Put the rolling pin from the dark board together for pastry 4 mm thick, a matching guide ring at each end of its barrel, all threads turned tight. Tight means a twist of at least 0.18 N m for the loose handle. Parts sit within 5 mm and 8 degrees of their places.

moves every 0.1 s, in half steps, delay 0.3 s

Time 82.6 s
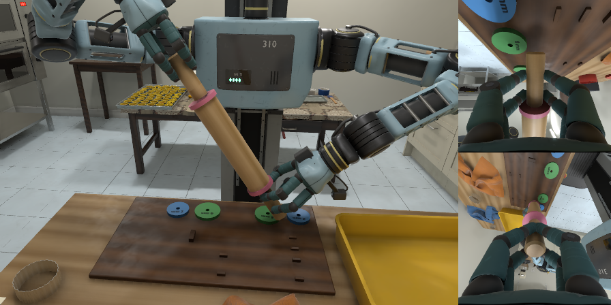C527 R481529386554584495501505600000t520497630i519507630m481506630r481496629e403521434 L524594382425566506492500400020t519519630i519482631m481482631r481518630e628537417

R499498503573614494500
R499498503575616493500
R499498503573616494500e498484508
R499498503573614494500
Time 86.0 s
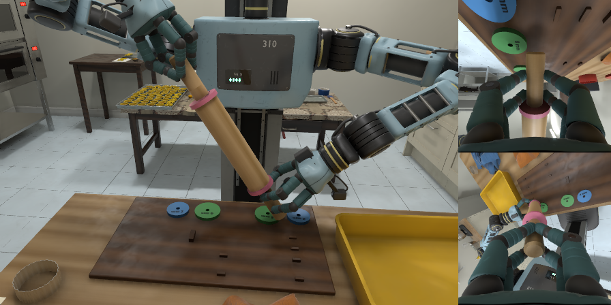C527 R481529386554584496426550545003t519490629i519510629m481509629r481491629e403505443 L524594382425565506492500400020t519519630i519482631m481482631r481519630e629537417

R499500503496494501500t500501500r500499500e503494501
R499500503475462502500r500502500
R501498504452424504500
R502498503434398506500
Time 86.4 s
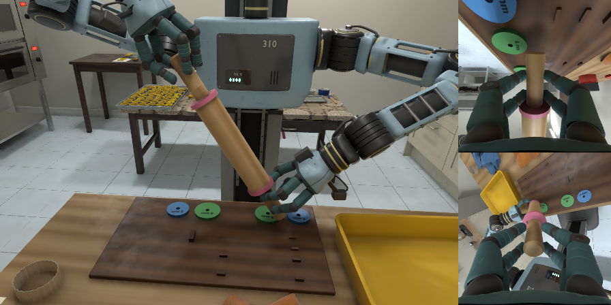C527 R481529386554584495426550545022t518480631i519518631m481518631r481480631e403505443 L524594382425565506492500400020t519519630i519482631m481482631r481518630e629537417

R501498502428390508500e501514487
R501498502427386506500
R499498503427386506500
R499500503427386506500e499514491
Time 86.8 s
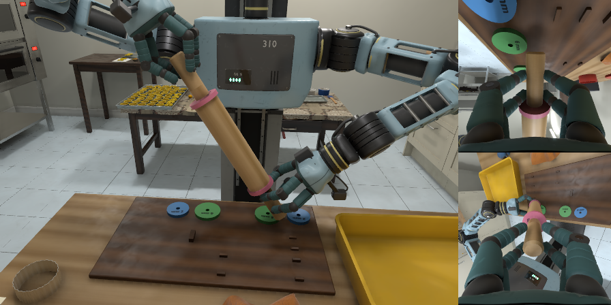C527 R481529386554584496416554504021t519482631i519519631m481518631r481482631e402506442 L524594382425565506492500400020t519519630i519482631m481482631r481518630e629537417

R499500503427386506500
R499500503425386507500
R499498503425386507500
R501498504425386507500e502512489
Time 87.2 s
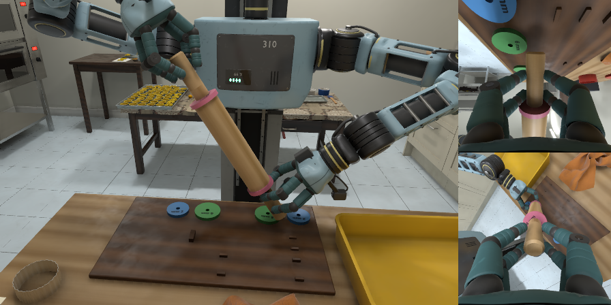C527 R481529386554584495445531423021t519482631i519519631m481518631r481482631e402509440 L524594382425565506492500400020t519519630i519482631m481482631r481518630e629538417

R501498502428384508500
R502498503428384508500
R501500502427386506500e502514489
R499500503425386507500
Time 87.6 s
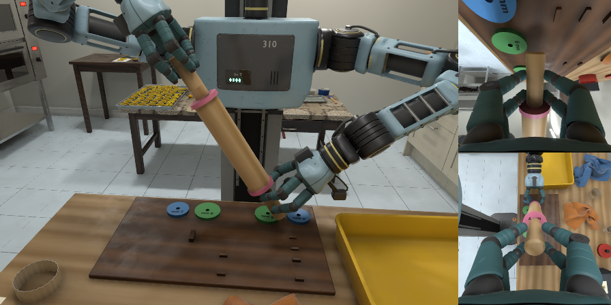C527 R481529386554584495509488401021t519482631i519519631m481518631r481482631e402512439 L524594382425565506492500400020t519519630i519482631m481482631r481518630e629537417

R499500503425386507500
R501498504426386509500e503508491
R502498503428386508500
R501498502427384506500
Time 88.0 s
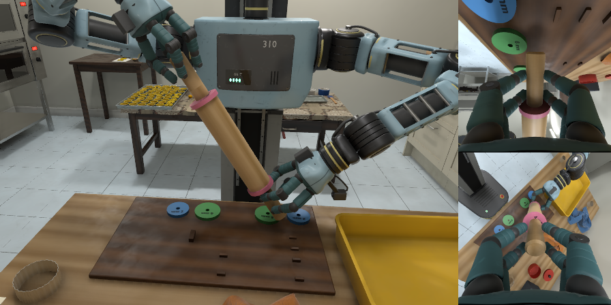C527 R481529386554584495562456435021t519482631i519519631m481518631r481482631e402514438 L524594382425565506492500400020t519519630i519482631m481482631r481518630e629538417

R501500502427384506500
R499500503425386507500e502514492
R501498504425386507500
R501498504425386507500
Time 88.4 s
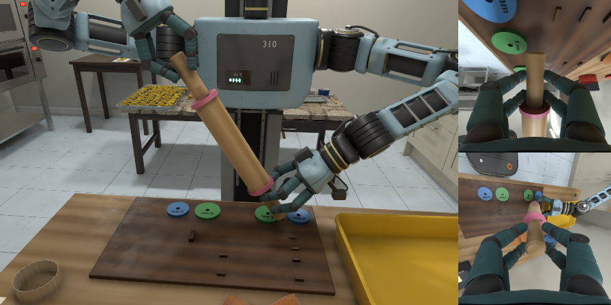C527 R481529386554584496583448522021t519482631i519519631m481518631r481482631e402517436 L524594382425565506492500400020t519519630i519482631m481482631r481518630e629538417

R502498503430392506500
R501500502450424505500e503506493
hold
hold
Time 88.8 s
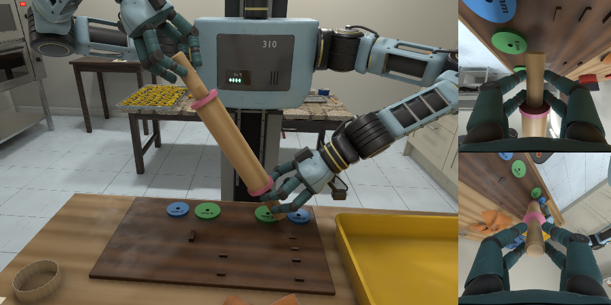C527 R481529386554584495551471581021t519482631i519519631m481518631r481482631e403519435 L524594382425565506492500400020t519519630i519482631m481482631r481518630e629538417

hold
Lm500543467r500456467
R499498503500500500500t500505500i500494500m500494500r500505500
hold
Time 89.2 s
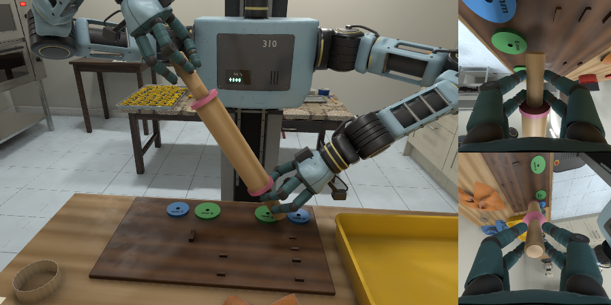C527 R481529386554584495522491597021t519482631i519519631m481518631r481482631e403520434 L524594382425565506492500400020t519519630i519482631m481482631r481518630e629537417

Rt500505500i500494500m500494500r500505500
Rt500505500i500494500m500494500r500505500
Rt500505500i500494500m500494500r500505500
Rt500505500i500494500m500494500r500505500
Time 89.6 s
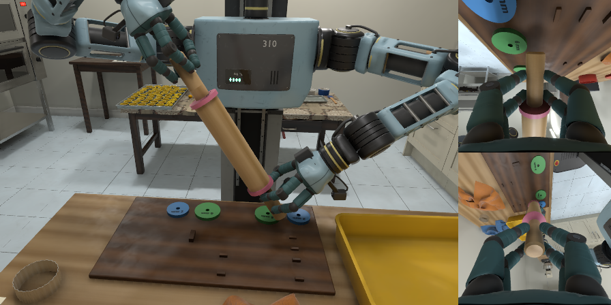C527 R481529386554584495521491597012t519486631i519514631m481514631r481486631e403520434 L524594382425565506492500400020t519519630i519482631m481482631r481518630e629537417

Rt500505500i500494500m500494500r500505500
Rt500505500r500506500
Rt500507497i500489495m500488495r500511496
Rt500519489i500471482m500470482r500529483
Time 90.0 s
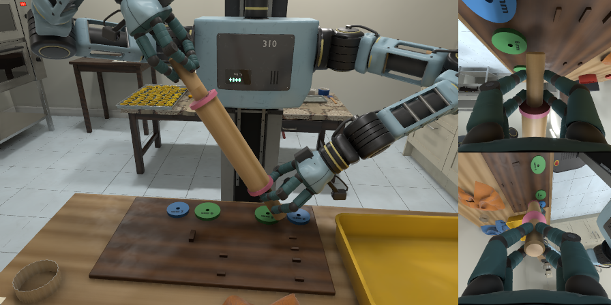C527 R481529386554584495522491597001t519491631i519509632m481509632r481490632e403520434 L524594382425566506492500400020t519519630i519482631m481482631r481518630e628537417

Rt500528480i500458466m500459466r500540467
Rt499529479i500457462m500458462r500542463
R501498502503506501500
R501498502523538499500t499527481m500460463r500541464
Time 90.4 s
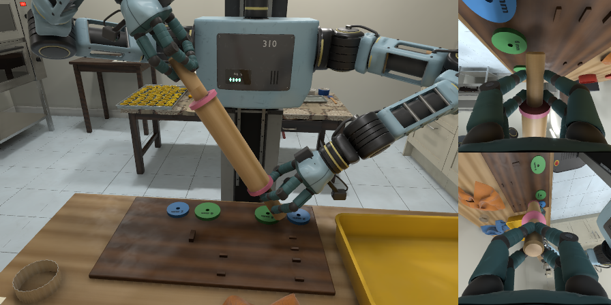C527 R481529386554584495522491597000t520496630i519505631m481504631r481494631e403520434 L524593382425566506492500400020t519519630i519482631m481482631r481519630e628537417

R499498503548574496500
R501498504566602494500
R499498503572612492500e500484507
R499498503572614492500
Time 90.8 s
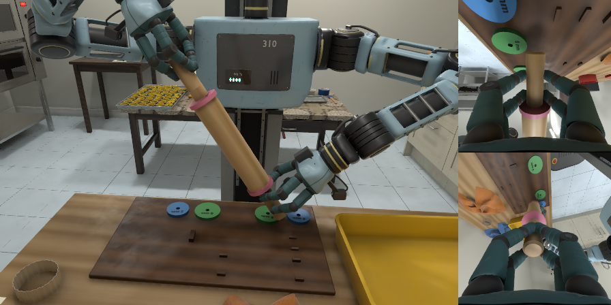C527 R481529386554584495540480590000t520496629i519505631m481504631r481494631e403519434 L524594382425566506492500400020t519519630i519482631m481482631r481519630e628537417

R499498503573614494500
R499498503573614494500
R501498502573614494500e500482507
R502498503572614492500
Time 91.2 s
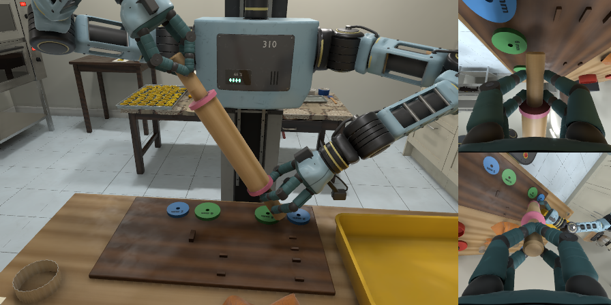C527 R481529386554584495581450530000t520496629i519505631m481504631r481494631e402517436 L524594382425566506492500400020t519519630i519482631m481482631r481519630e628538417

R501498504574614491500
R501498504575614493500
R499498503575616493500e502484506
R499498503573616494500
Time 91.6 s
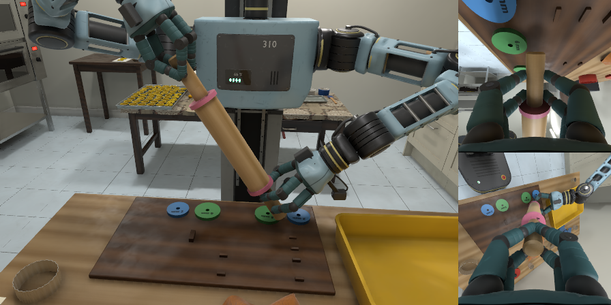C527 R481529386554584495572451451000t520496629i519505631m481504631r481494631e402514437 L524594382425566506492500400020t519519630i519483631m481482631r481518630e628537417

R499498503573614494500
R499498503572614492500e501484509
R499498503572614492500
R499498503572616492500
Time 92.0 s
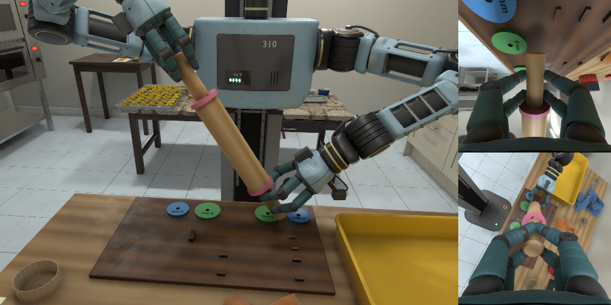C527 R481529386554584495516484403000t520496629i519505631m481504631r481494631e402512439 L524593382425566506492499400020t518519630i519483631m481482631r481518630e628538417

R501498504575616493500
R501498504575614493500e503482508
R501498502572614492500
R501498502572614492500
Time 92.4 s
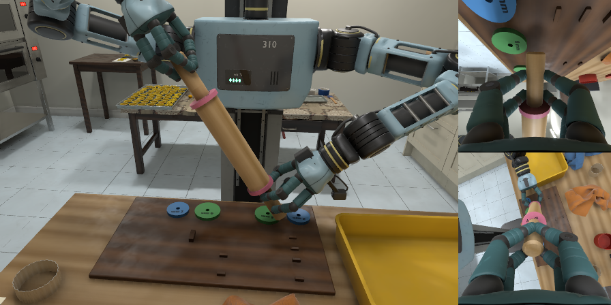C527 R481529386554584495450527417000t520496629i519505631m481504631r481494631e402510440 L524593382425565506492500400020t518519630i519483631m481482631r481518630e629538417

R501498504573614494500
R501498504573614494500e504480509
R501498502569608495500
R501498502548578496500
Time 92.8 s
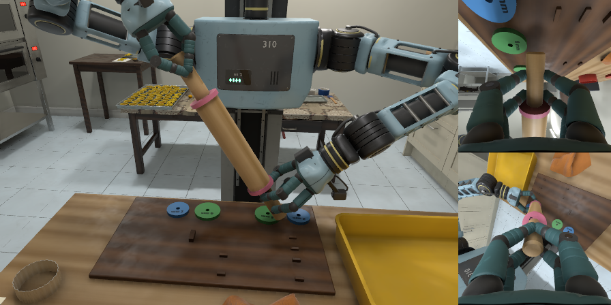C527 R481529386554584496417553485000t520496629i519505631m481504631r481494631e402507442 L524593382425565506492500400020t518519630i519482631m481482631r481518630e629538417

R499498503525540498500
R499498503509514499500
hold
hold
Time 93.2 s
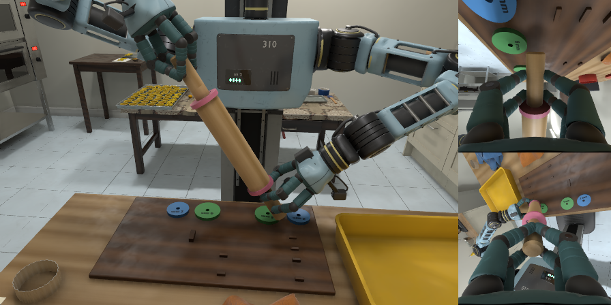C527 R482529386554584495425550543000t520496629i519505631m481504631r481494631e403504443 L524593382425565506492500400020t519519630i519482631m481482631r481519630e629538417

Ri500459463m500460464
Rt499518488i500468475m500470476r500531476
Rt499501498i500491493m500493493r500508493
Rt499488502i500510500m500512500r500490500
Rt499487502i500513501m500514501r500488501
Rt499488502i500511501r500489501
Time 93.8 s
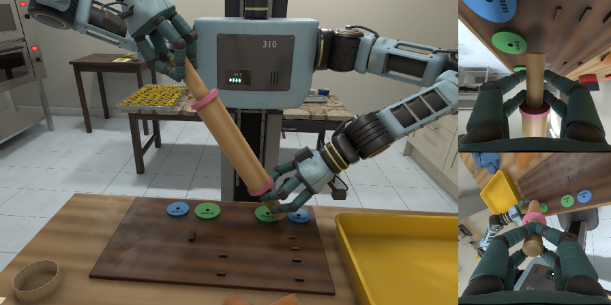C527 R482529386554584495426550544000t520495629i519505631m481504630r481494631e403504443 L524593382425565506492500400020t519519630i519482631m481482631r481519630e629538417

Rt499491501r500493500 Li500542471m500543468r500456468
Rt498493501i500503500r500495500
R502500503496494501500
R502500503475462502500
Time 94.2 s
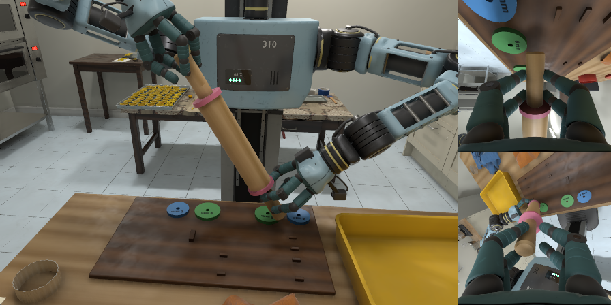C527 R481529386554584495426550544018t520483631i519517631m481517631r481482631e403504443 L524593382424565506493500400020t519519630i519482631m481483630r481519630e629538417

R499498503452426504500
R499498503437402506500t499501500i500496499m500496499r500505499e499512491
R499498503431392505500t500505498i500491497m500491497r500511497
R502498503430390506500t500509497i500487495m500487495r500516495
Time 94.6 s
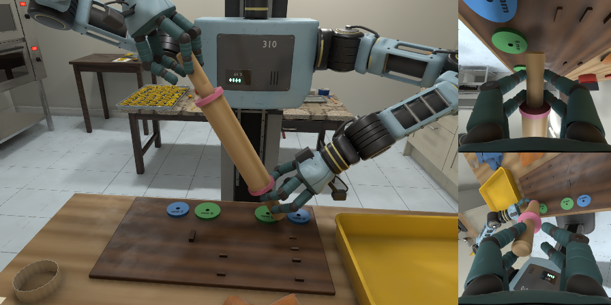C527 R482529386554584495418553523021t519480631i519518631m481518631r481478631e403506443 L524593382424565506493500400020t519519631i519483631m481483630r481519630e629538417

R501498502430388506500t499506499i500492497m500492497r500511497
R499498503430388506500t499501500i500499499m500499499r500505498e499512491
R499498503430388506500t499497501i500504501m500504501r500500501
R499498503428388505500t499496501i500506502m500506502r500498500
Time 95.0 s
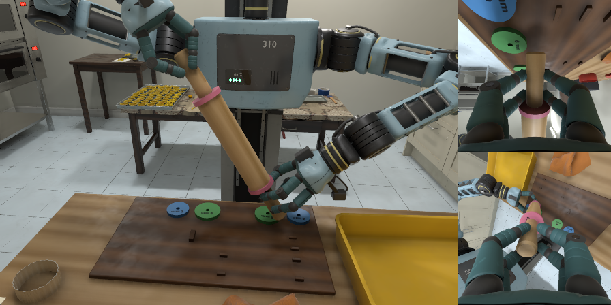C527 R482529386554584495427544448002t519489628i519508628m481508628r481489629e402508441 L524593382424565506492499400020t518519631i519483631m481482630r481518630e629538417

R499498503428388505500t499496501i500505502m500505502r500498500
R499498503428390505500t499496502i500504502m500504502r500498501e500514493
R499498503428390508500i500503501m500503501
R501498504428390508500t499497501i500503501m500503501r500499500
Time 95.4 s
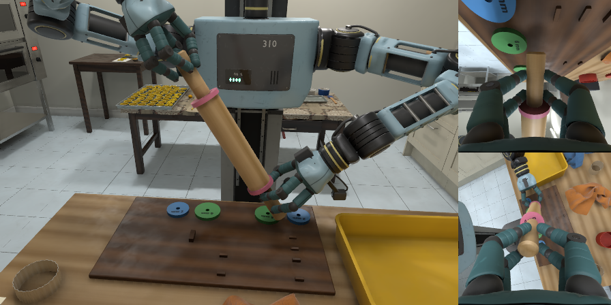C527 R482529386554584496471513405008t519488629i519511629m481511629r481487630e402510440 L524593382424565505492499400020t518519631i519483631m481482631r481518630e629537417

R501498504428388508500
R501498504430388506500e502512489
R499498503432394507500t499497501
R499498503453426505500m500501500
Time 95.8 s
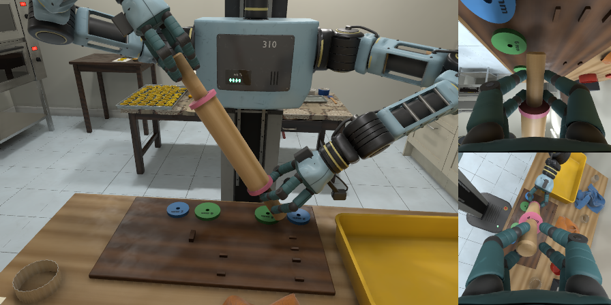C527 R482529386554584495544467416013t519486630i519515630m481515630r481483631e402513438 L524594382425566505492499400020t518519631i519483631m481482631r481518630e629538417

R501500502475462502500t500498501i500502501m500502501r500498501 L501498504501500502500
hold
Rt500499500
Ri500501500m500501500 L501496502
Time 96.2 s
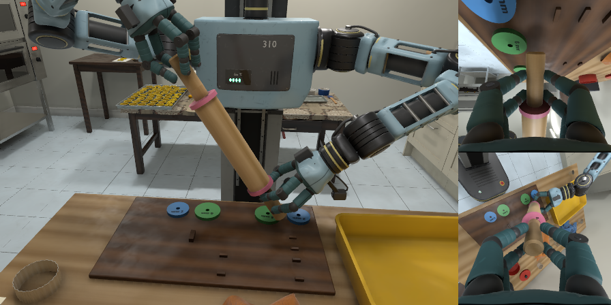C527 R481529386554584495576449460017t518483631i519516631m481516631r481484630e402515437 L524594382425566506492499400020t519519631i519483631m481482631r481519630e628537417

R501498504500500500500t500506500i500494500m500494500r500505500
Rt500505500i500494500
Rt500505500r500506500
Rt500506500i500494500m500494500r500506500
Ri500494500m500494500r500506500
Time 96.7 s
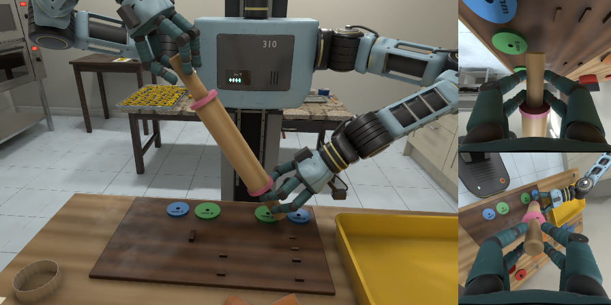C527 R481529386554584495576449461017t518483631i519517631m481517631r481483631e402515437 L524594382425566506492500400020t519519631i519483631m481482631r481519630e628537417

Rt500506500i500494500m500494500r500506500
Rt500502499i500498499m500497499r500502499
Rt500512494i500482490m500481490r500519490
Rt500522486i500467476m500466476r500533476
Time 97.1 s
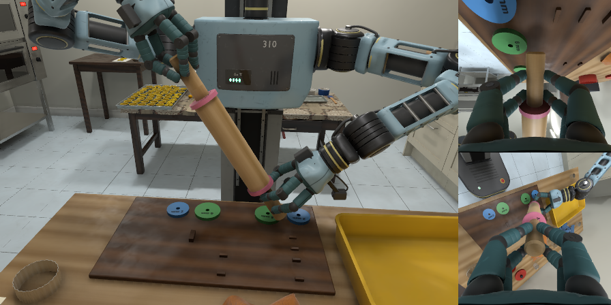C527 R481529386554584495576449461003t518490632i519510632m481510632r481490632e402515437 L524594382425566506492500400020t519519631i519483631m481482631r481519630e628537417

Rt500529479i500459465m500459464r500541465
R499498503504506499500t499527481m500461466r500539467
R499498503525538498500m500462467
R499498503548576496500
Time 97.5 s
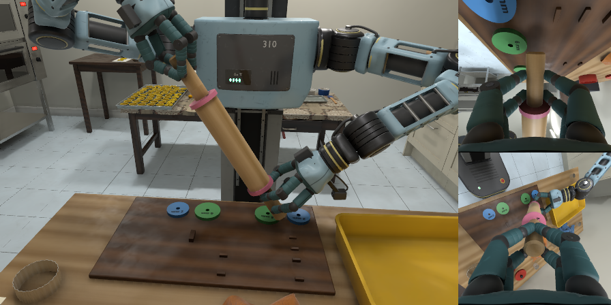C527 R481529386554584495576449461000t519496629i519505630m481504630r481494630e402515437 L524593382425566506492500400020t519519631i519483631m481482631r481519630e628537417

R499498503566602494500e500486507
R499498503568606493500
R499498503547576495500
R499498503525540498500
